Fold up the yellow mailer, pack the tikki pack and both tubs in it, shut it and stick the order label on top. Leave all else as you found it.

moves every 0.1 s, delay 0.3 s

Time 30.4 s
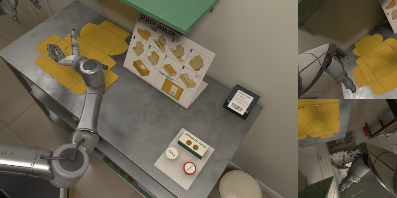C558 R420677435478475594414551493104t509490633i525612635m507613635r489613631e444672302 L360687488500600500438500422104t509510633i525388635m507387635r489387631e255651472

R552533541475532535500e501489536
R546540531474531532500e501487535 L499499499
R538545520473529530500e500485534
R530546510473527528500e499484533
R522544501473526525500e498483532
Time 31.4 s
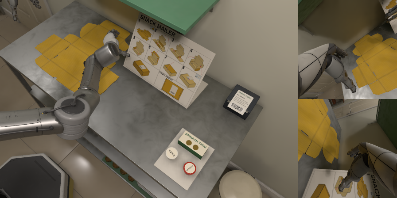C558 R467720462544579543451481585104t509490633i525612635m506613635r489613631e444661334 L360687488500600500438500422104t509510633i525388635m507387635r489387631e255651472

R494513482483514512500e495487520
R493508484485511510500e495487519
R493505486488509508500e495491515
R493503489491507506500e496494514
R495502492493505504500e495496512
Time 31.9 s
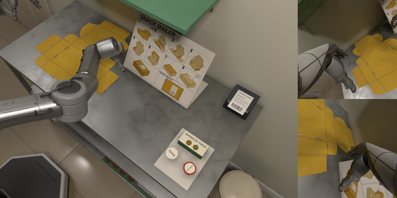C558 R466732452527596502480503598104t509490633i525612635m507613635r489613631e443653344 L360687488500600500438500422104t509510633i525388635m507387635r489387631e255651472

R497500495496502502500e496499509
R499498497499501501500
hold
hold
R499499499
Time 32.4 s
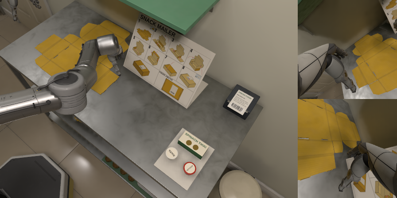C558 R463735447516597484490517598104t509490633i525612635m507613635r489613631e442649349 L360687488500600500438500422104t509510633i525388635m507387635r489387631e255651472

hold
hold
R498498498
hold
hold
R499499498
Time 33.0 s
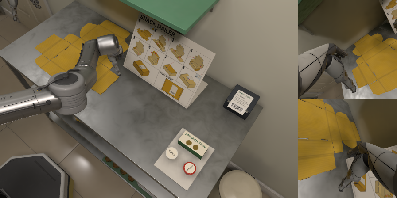C558 R463735447515598484491517598104t509490633i525612635m507613635r489613631e442649349 L360687488500600500438500422104t509510633i525388635m507387635r489387631e255651472

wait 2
Le502492502
Le500477505
Le499465507
Le499463506
Le502462505
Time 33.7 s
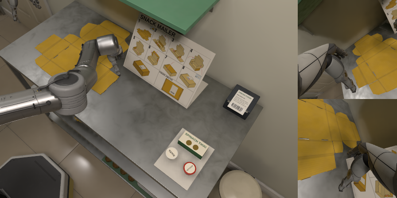C558 R462734446516598484491517598104t509490633i525612635m506613635r489613631e442649348 L360687488500600500438500422104t509510633i525388635m507387635r489387631e255650473

Le504463504
Le504467502
Le504477501
hold
hold
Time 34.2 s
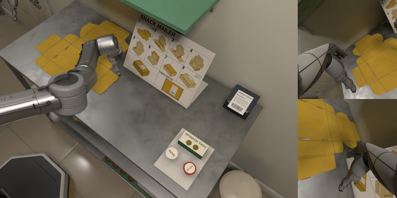C558 R462735446516598484491517598104t509490633i525612635m507613635r489613631e443649348 L360687488500600500438500422104t509510633i525388635m507387635r489387631e254630475

hold
R500513488 L500522515500509503500t500499500i500501500m500501500r500501500
R501526479 L501546530501518505500t501495501i500505501m500505500r500505500
R501522484 L501556537501522506500t501492500i500508500m500508500r500508500
R500507494 L501555537501522506500t502491500i500509500m500510500r500510500e518519501
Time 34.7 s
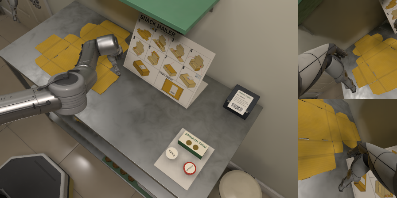C558 R462735446515598484491517598104t509490633i525612635m507613635r489613631e442649348 L360687488500600500438500422104t509510633i525388635m507387635r489387631e254624476

L500555537502522505500t502490500i500509500m500510500r500510500e523517501
L499554537502522505500t502490500i500510500m500511500r500510500
L499554536502522505500t501495500i500505500m500505500r500505500
L500552535502521505500t501495500i500504500m500505500r500505500
L501546531502518505500t500499500i500501500m500501500r500505500
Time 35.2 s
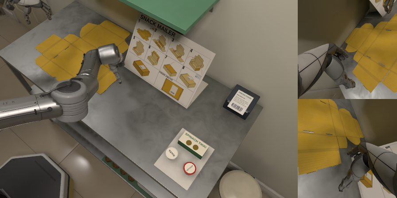C558 R463742441516598485491517598104t509490633i525612635m507613635r489613631e443653344 L360715507488599503414491450083t511499634i525399635m506399635r489399631e261633476

L501535525502514504500t500491500i500505500m500503500r500504500
L500520513502509502500t500499500i500501500m500501500r500501500
Lt500499500i500501500
L499499498i500501500m500502500
Li500501500
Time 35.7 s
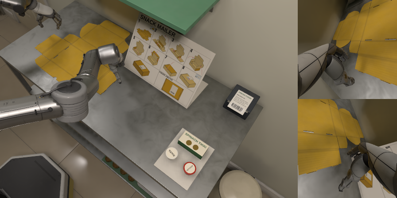C558 R463742441516598485491517598104t509490633i525612635m507613635r489613631e443653344 L360741526481598509403483483067t512490634i525407636m506406635r489408631e281645473

Lr500501500
hold
hold
R499499499 L499498497
R499499499
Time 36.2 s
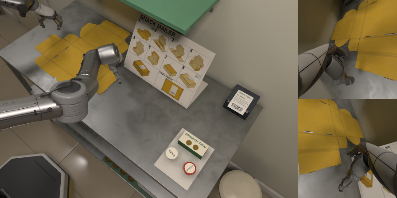C558 R463742441516598485491517598104t509490633i525612635m507613635r489613631e443653344 L360743527481598511403483486064t512489634i525409636m506409635r489408631e283647473

hold
hold
R499511498 L499510497
R498522497500499500500 L498521496
R497521497 L498521496
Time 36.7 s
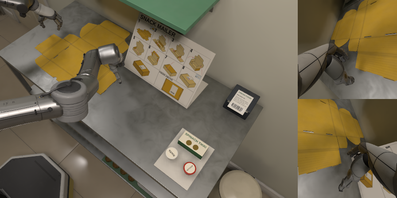C558 R463742441515598485491517598104t509490633i525612635m507613635r489613631e443653344 L360743527481598511403483486064t512489634i525409636m506409635r489409631e282647473

R498513498 L498514497
R498506498500500499500 L498506497
R497501496 L496502495
R489500486e505498491 L488502486e490493504
R480500475 L479502475e475486507
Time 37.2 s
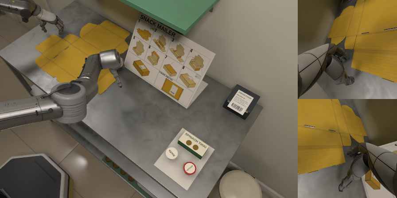C558 R463751440515598484490517598104t509490633i525612635m506613635r489613631e440658346 L360751526481598511402483486063t512489634i525410635m506409635r489409631e285653471

R476500468 L474502467
R474500466 L473502465
R475500467 L473502466i502502500
R475500468 L474503467
R475500468 L475502467
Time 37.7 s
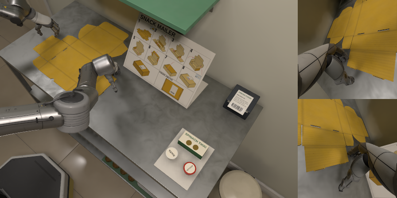C558 R457751434517597485490517598104t509490633i525613635m506613635r489613631e445658336 L355751520482598512402484486064t512489634i524408635m506409635r489409631e274648474

R475500468 L474502467
R476500468 L474502467
R476501469499501501500 L475502468
R478501472i501499500e501501481 L478502471
R482500476 L481502475
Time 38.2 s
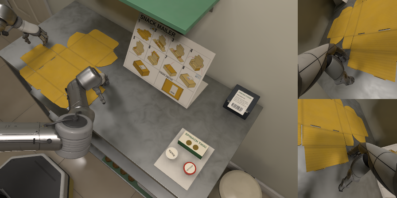C558 R443751415517597485490517598104t509490633i525613635m506613635r489613631e448660318 L341751501482598512402483486063t512489634i525410635m506409635r489409631e254649473

R485500480 L484502480i500500501
R488501484 L487502484
R492501490i500499501 L492502490
R495498496 L498500496499501500500
R491483505500501501500 L507485503499502497500
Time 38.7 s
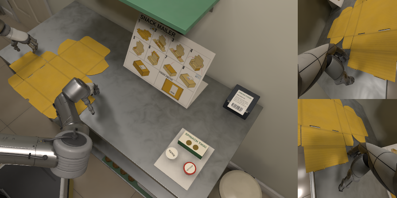C558 R433751403516598485491517598104t509490633i525612635m506613635r489613631e448662306 L331751489482598512402484486063t512489634i525410635m506409635r489409631e240651469

R481470512503504502500 L516471508499504493500e504480506
R463476513505506503500 L524474507499508486500i500500499e504488504
R448491511506508504500i500501500 L528489502498511480500
R441499512507509505500 L530497501498512477500
R441501513507509505500e478542513 L531499502498512477500
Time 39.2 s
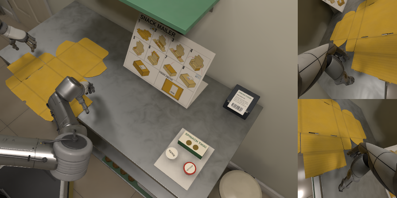C558 R428746402515598486493516598104t509490633i525612635m506613635r489613631e448661305 L331747487486598511402487488064t512489634i525409636m506409635r489409631e238647470

R441501512508509505500e475541515 L531500502498512477500
R442501512508509505500 L531500502498512477500
R441501511508508505500 L531499503498512476500
R443501510509508504500 L531499503498512476500
R455506506514507501500e461540497 L531501502498512477500
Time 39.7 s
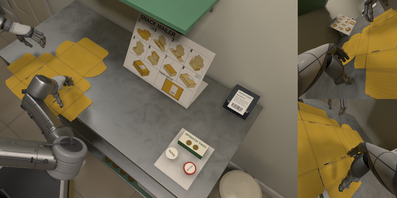C558 R396742410504600498509502600104t509490633i525611635m506613635r489613631e438680311 L350742489529596506405528510064t512489634i525409635m506409635r489409631e243652470

R469511501518505499500e465534482 L530501501499511479500
R484509498514502499500 L519500499499507487500
hold
R500501498
L500500498
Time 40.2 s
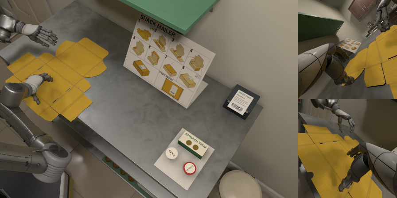C558 R370745416501598520523481595104t509490633i525611635m506613635r489613631e419703312 L369741491565575491429565528064t512489634i525409635m506409635r489409631e263664469

R500501499
R500506498502501500500 L501501498
R499512497504501499500 L502503498501500500500
R498515496504501499500 L502503497501501500500
R498514496504501499500 L502503497
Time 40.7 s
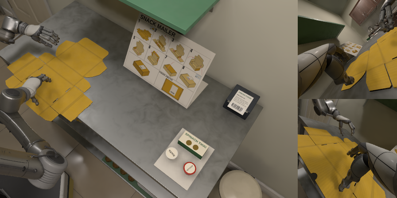C558 R369746416501597525523476594104t509490633i525611635m506613635r489613631e416705309 L370741491568573489432568529064t512489634i525409635m506409635r489409631e266667468

R498510497503501500500 L508502493
L515500488
L518499486
R501500499499500500500 L517498486
R501502501494500501500 L510498491
